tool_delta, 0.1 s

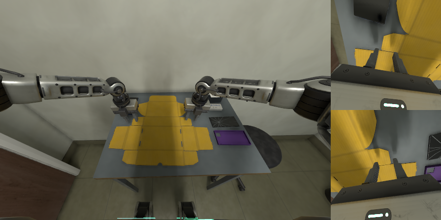R 138 466 363, -9 100 0, 100 9 -1, 40. L -177 466 353, 9 100 -1, 100 -9 -2, 40. Base. Head 0 48. Camera 1312, 0 74 67, 100 0 0

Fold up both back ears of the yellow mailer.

R501497499501500500500 L515503499499501500500 B500500500
